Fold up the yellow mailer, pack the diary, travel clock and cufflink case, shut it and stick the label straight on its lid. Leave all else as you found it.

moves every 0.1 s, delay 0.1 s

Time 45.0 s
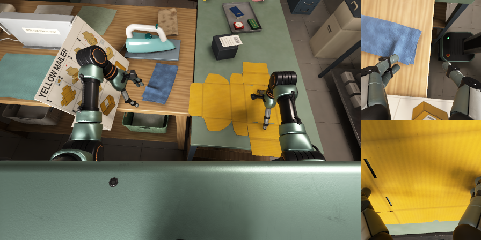C566 R607674343515599500510499599126t500399626i512603628m488602629e591612264 L451647348544590501497502400090t500554645i512447647m488447647e427615271 E500566

R543506497499499495500i500497502 L500497492498498497500
R544506497499499495500t500500501
R544506497499499496500m500499500 L501499499
R544506497499500496500
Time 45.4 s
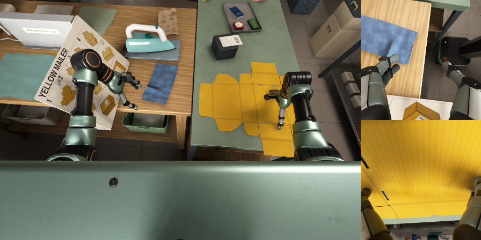C566 R624673343521598500509498600126t500398625i512602629m488603629e598607266 L451646346547588500500500400090t500554645i512447647m488447647e424615269 E500566

R543506497499500495500
R541506496499500495500
R538506496499500496500
R532506497499500497500t500503502
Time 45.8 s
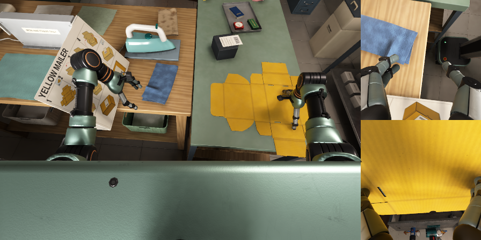C566 R641673343527596500508497600126t500397625i512602629m488602629e603603269 L451646346547588500500500400090t500554645i512447647m488447647e424615269 E500566

R524506497499500498500i500498501
R513506496
R507506496499500499500i500499501
hold
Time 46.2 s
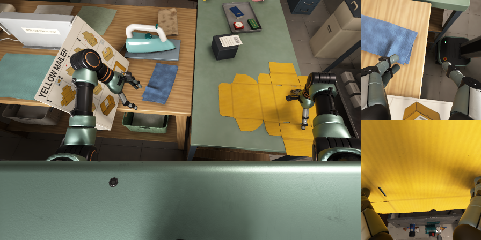C566 R648673343529596500508497600126t500397625i512602629m488602629e604601270 L451646346547588500500500400090t500554645i512447647m488447647e424615269 E500566

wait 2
Ri500497502
Rt500502502 L502499500
L503499500
Ri500497502
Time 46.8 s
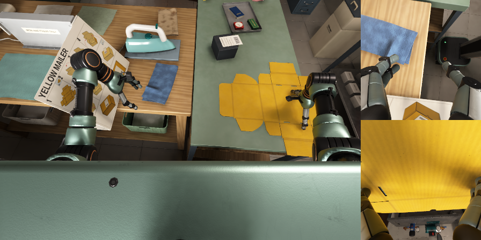C566 R649673343529596500508498600126t500398625i512603628m488602629e604601270 L451646346547588500500500400090t500554645i512447647m488447647e424615269 E500566

Rt500503502 L502499500
hold
hold
R509506497
R515506496
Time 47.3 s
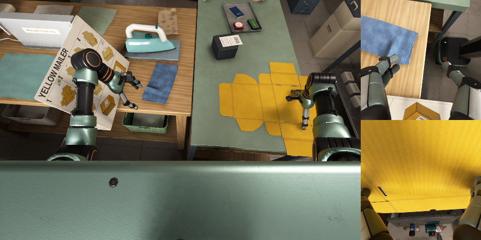C566 R649673343529596500508498600126t500398625i512602628m488602629e604601270 L451646346547588500500500400090t500554645i512447647m488447647e425615269 E500566

R522506495
R525506495
R526506494
R523506495
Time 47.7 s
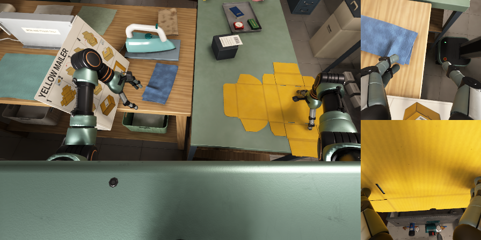C566 R658673342529596500508497600126t500398625i512602629m488602629e607597274 L451646346547588500500500400090t500554645i512447647m488447647e425615269 E500566

R519506495
R514506495i500499501
R509506495
R505506496
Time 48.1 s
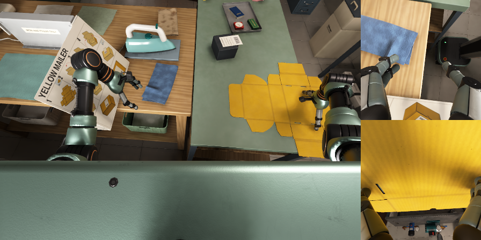C566 R664673342529596500508498600126t500398626i512603628m488602629e608594277 L451646346547588500500500400090t500554645i512447647m488447647e425615269 E500566

hold
hold
Ri500497502
R502501497t500501501e499496500 L502495500e499495501
R502493497e499488500 L502486500e499487501
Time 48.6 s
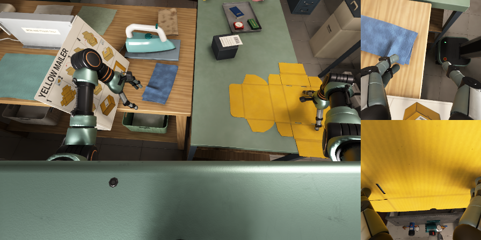C566 R664674342529596500508498600126t500399626i512602629m488602629e608594277 L451646346547588500500500400090t500554645i512447647m488447647e424615269 E500566

R502483497t500501501e500481500 L501478500e499480501
R501475498t500499500i500501500e501479499 L500474498e499478501
R499473497t500499499i500502498e501480498 L498475498e499479501
R498475498e500479500 L498478498e500479501
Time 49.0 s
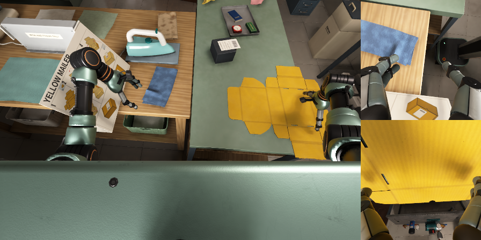C566 R664673341529596500508498600126t500399626i512601629m488602629e607594275 L450644345547589500500500400090t500554645i512447647m488447647e423614269 E500566

R498481499i500501499e498479504 L499483499e500480500
R499487500e496479507 L500488500e501481500
hold
hold
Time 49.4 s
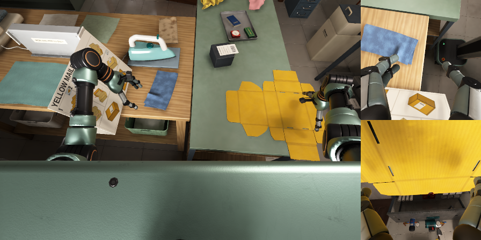C566 R664675341529596499508498600126t500399626i512602629m488602629e607594277 L451646346547588500500500400090t500554645i512447647m488447647e424615268 E500566

hold
hold
hold
Rt500500501m500500501
Rt500505505i500494505m500494505
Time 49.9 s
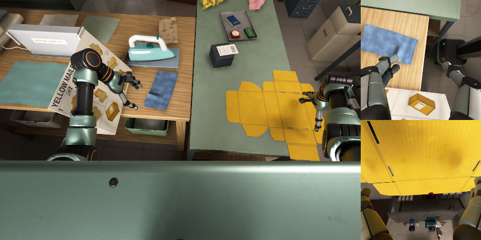C566 R664675341529596500508498600126t500399626i512602629m488602629e607594276 L451646345547588500500500400090t500554645i512447647m488447647e424615268 E500566

Rt500514513i500484512m500484512
Rt500522517i500476516m500476516
Rt500522515i500477514m500477513
hold
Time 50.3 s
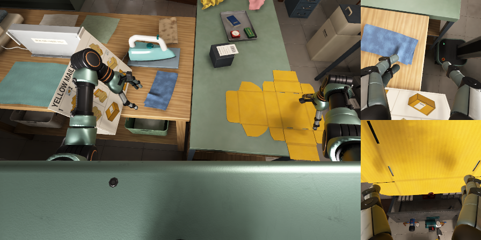C566 R664675341529596500508498600126t500417642i512582643m488582643e607594276 L451646345547588500500500400090t500554645i512447647m488447647e423615268 E500566

hold
hold
hold
R488497495500498502500t500507500i500492500m500492500
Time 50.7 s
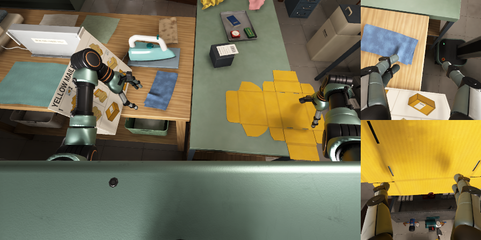C566 R664675341529596500508498600126t500425646i512575647m488574646e607594276 L451646345547588500500500400090t500554645i512447647m488447647e424615268 E500566

R475496492500497505500t500512500i500487500m500487500
R464495487500496507500m500488500
R456494486500495509500t500509500i500490500m500488500
R450494484500494511500t500507500i500489500m500488500
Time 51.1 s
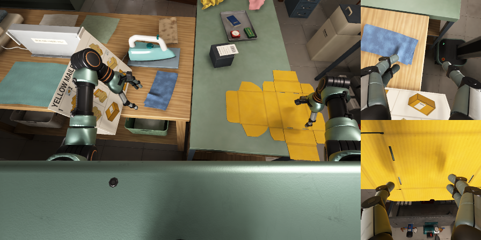C566 R649674337520598501502498600106t500437646i512561647m488560647e608600263 L451646345547588500500500400090t500554645i512447647m488447647e423615268 E500566

R446494484501493512500t500506500i500489500m500488500
R445494484501493512500t500506500i500489500m500488500
R445494484501493512500t500506499i500489499m500495500
R445494483501493512500t500507500i500496500m500495500
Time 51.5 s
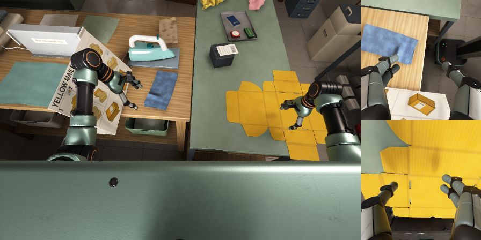C566 R625671330503600504491496600085t500445646i512548647m488547647e610603250 L451646346547588500500500400090t500554645i512447647m488447647e424615269 E500566

R445494483501493512500t500508500i500495500m500496500
R445494483502493512500t500509500
R445494483502493512500t500505500i500492500m500494500
R445494484502493512500t500500499i500498500m500499500
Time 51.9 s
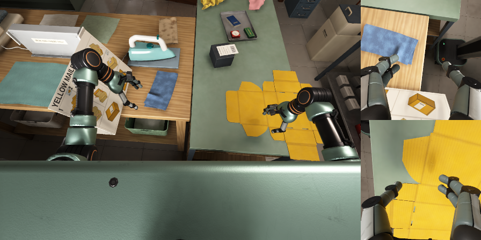C566 R601669323486599506481491598072t500454646i512543647m488543647e609604240 L451646346547588500500500400090t500554645i512447647m488447647e424615269 E500566

R445494484503494512500t500501500
R446494484503494512500t500505500i500497500m500496500
R446495484503493512500t500516499i500489499m500488499
R445495484504493511500t500501500i500502500m500501500
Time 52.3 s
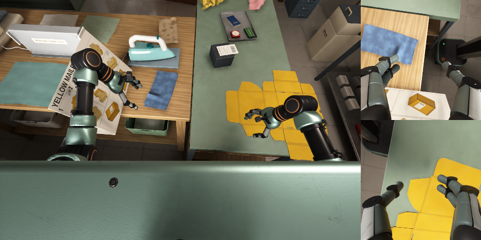C566 R577667317469595508474483595063t500459646i512538647m488538646e603609233 L451646346547588500500500400090t500554645i512447647m488447647e424615269 E500566

R446494484504494511500
R445494484504493511500
R445494484504493511500
R447495484505494511500i500501500
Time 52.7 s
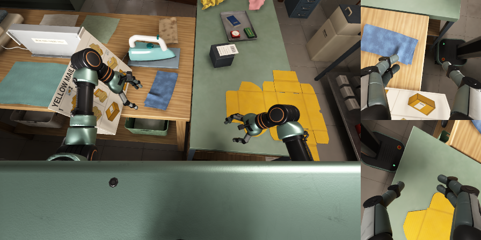C566 R553664310453588510468473591069t500456646i512543647m488542647e590615225 L451646346547588500500500400090t500554645i512447647m488447647e424615269 E500566

R445495483505494512500
R446495483505494511500
R447495484505494510500
R454495486505496509500
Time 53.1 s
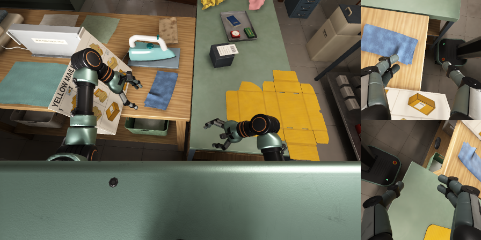C566 R529662303439578512466460585070t500456646i512543647m488542647e568619217 L451646346547588500500500400090t500554645i512447647m488447647e424615269 E500566

R461496488504496508500
R470497490503497507500
R477497493502498505500
R489498496502499503500
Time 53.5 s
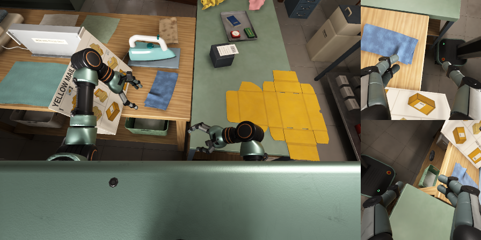C566 R514661300431571513467453581070t500456646i512543647m488543647e552618212 L451646346547588500500500400090t500554645i512447647m488447647e424615269 E500566

R497499498501499501500
hold
hold
R500499499
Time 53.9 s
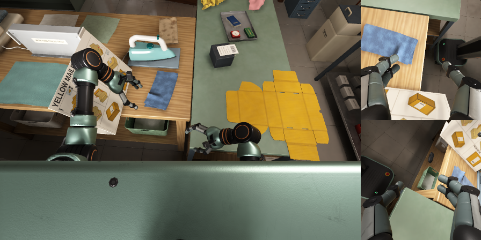C566 R513661299430570513466452581070t500456646i512543647m488543647e551618212 L451646346547588500500500400090t500554645i512447647m488447647e424615269 E500566

B500497500
B499492500
B497486500
B496480500
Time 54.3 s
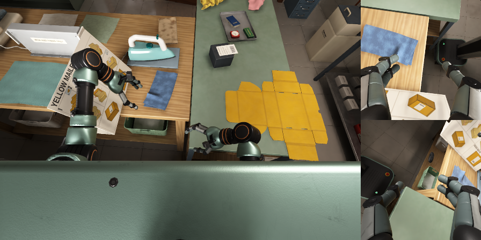C566 R514661299430571513466452581070t500456646i512543647m488543647e552618212 L451647346547588500500500400090t500554645i512447647m488447647e426615269 E500566

B496474500
B495469500
B494464500
B493459500
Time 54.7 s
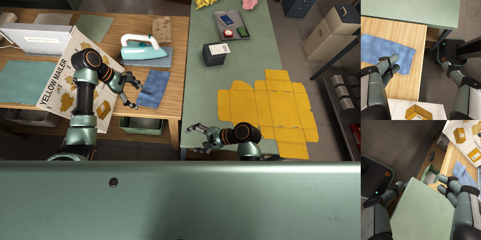C566 R514661299430570513466452581070t500456646i512543647m488543647e552618212 L451646346547588500500500400090t500554645i512447647m488447647e425615269 E500566

B492453500
B491450500
B491446500
B491442499
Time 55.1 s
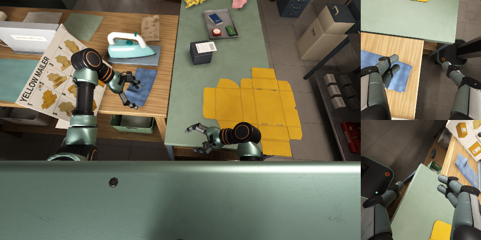C566 R514661299430570513466452581070t500456646i512543647m488543647e552618212 L451646346547588500500500400090t500554645i512447647m488447647e425615269 E500566

B490439499
B489436500
B489433500
B488430500
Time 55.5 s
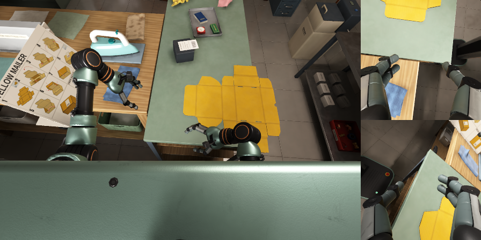C566 R514661299430571513466452581070t500456646i512543647m488543647e552618212 L451646346547588500500500400090t500554645i512447647m488447647e425615269 E500566

B488430500
B488428500
B488428500
B488427500
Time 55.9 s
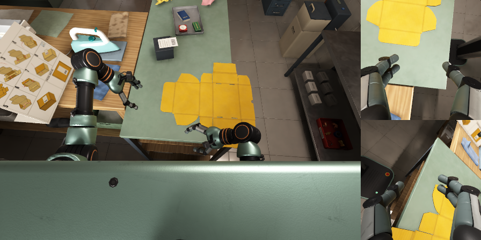C566 R513661299430570513466452581070t500456646i512543647m488543647e551618212 L451646346547588500500500400090t500554645i512447647m488447647e424615269 E500566

B488429499
B488429499
B488431500
B488432500
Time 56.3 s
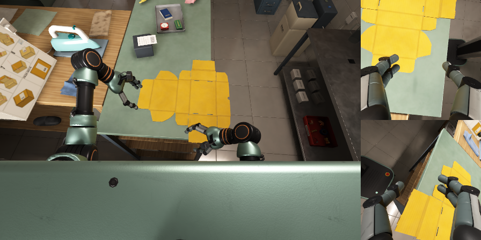C566 R513661299430570513466452581070t500456646i512543647m488543647e551618212 L451646346547588500500500400090t500554645i512447647m488447647e424615269 E500566

B489434500
B489436500
B490440500
B491443500
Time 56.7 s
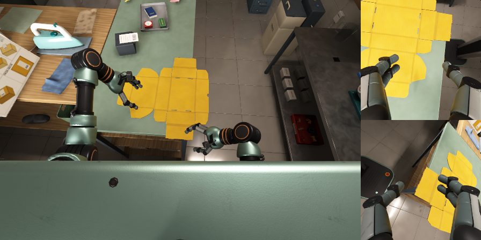C566 R513661299430570513466452581070t500456646i512543647m488543647e550618212 L451646346547589500500500400090t500554645i512447647m488447647e424615269 E500566

B492448500
B492452500
B492457499
B493461499
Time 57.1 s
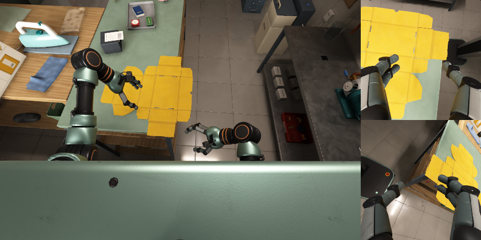C566 R513661299430570513466452581070t500456646i512543647m488543647e551618212 L451646346547589500500500400090t500554645i512447647m488447647e424615269 E500566

B494466500
B495471500
B496477500
B497483500
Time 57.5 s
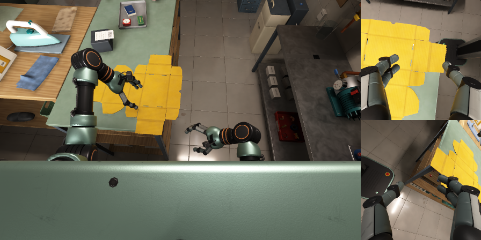C566 R513661299430570513466452581070t500456646i512543647m488543647e550618212 L450646346546589500500500400090t500554645i512447647m488447647e423615269 E500566

L498500499500500499500 B498488500
B499494500
B500497502
L498499499 B502497507
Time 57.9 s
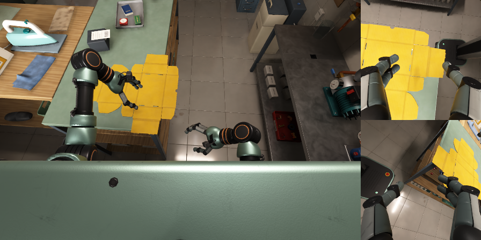C566 R513661299430570513466452581070t500456646i512543647m488543647e551618212 L451646346547588500500500400090t500554645i512447647m488447647e424615269 E500566

B503493514
B504488521
B505483528
B507479535
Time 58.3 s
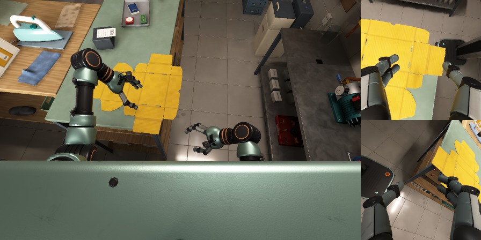C566 R514661299430571513466452581070t500456646i512543647m488543647e552618212 L451646346547588500500500400090t500554645i512447647m488447647e425615269 E500566

B509476541
B510473547
B511470553
B512467559
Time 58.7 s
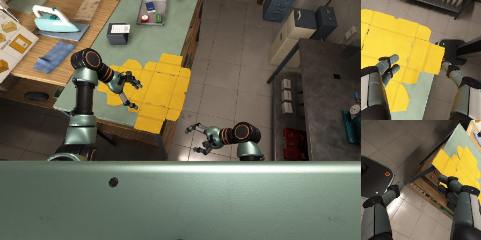C566 R513661299430570513466452581070t500456646i512543647m488543647e551618212 L451646346547588500500500400090t500554645i512447647m488447647e424615269 E500566

B514464563
B515461567
B516459571
B516457575
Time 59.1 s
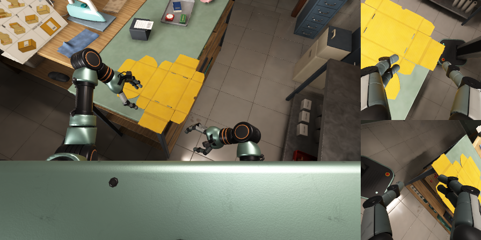C566 R513661300430570513466452581070t500456646i512543647m488543647e551618213 L451646346547588500500500400090t500554645i512447647m488447647e424615269 E500566

B517456578
B518456579
B519454581
B519453583
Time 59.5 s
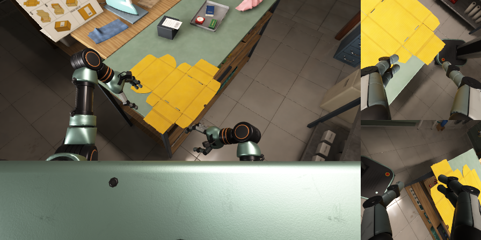C566 R513661300430570513466452581070t500456646i512543647m488543647e551618213 L451646346547588500500500400090t500554645i512447647m488447647e424615269 E500566

B519452584
B519454582
B519453582
B518454581
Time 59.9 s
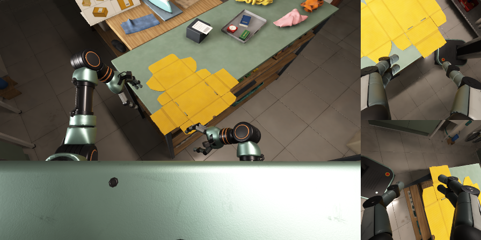C566 R513661300430570513466452581070t500456646i512543647m488543647e551618213 L451646346547588500500500400090t500554645i512447647m488447647e424615269 E500566

B517455579
B517457577
B517458575
B516461569
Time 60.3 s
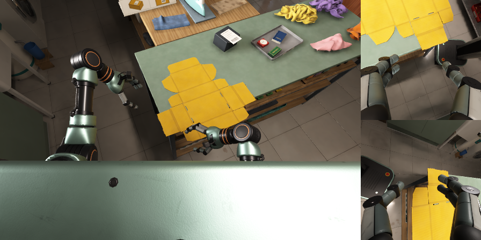C566 R513661300430570513466452581070t500456646i512543647m488543647e551618213 L451646346547588500500500400090t500554645i512447647m488447647e423615269 E500566

B515462566
B513465562
B512468556
B510471551
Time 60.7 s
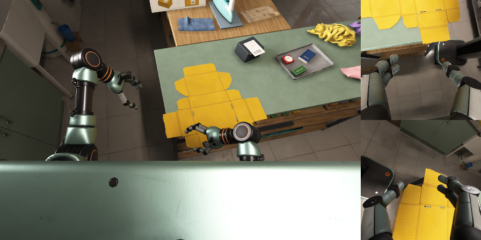C566 R513661299430570513466452581070t500456646i512543647m488543647e550618212 L451646346547588500500500400090t500554645i512447647m488447647e423615269 E500566

B509473546
B508477540
B507481533
B505486525
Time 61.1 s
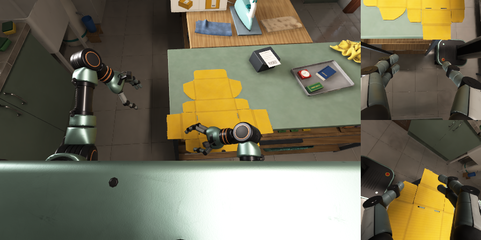C566 R513661299430570513466452581070t500456646i512543647m488543647e550618212 L451646346547588500500500400090t500554645i512447647m488447647e423615269 E500566

B504490518
B502493513
B501496505
B501493501
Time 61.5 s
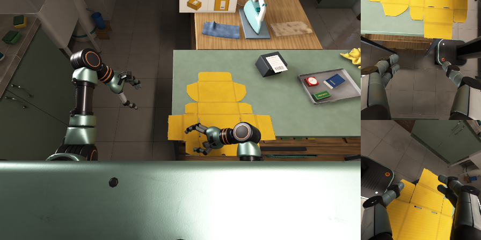C566 R513661299430570513466452581070t500456646i512543647m488543647e551618212 L451646346547588500500500400090t500554645i512447647m488447647e424615269 E500566

B503482500
B505468500
B507456500
B509447500
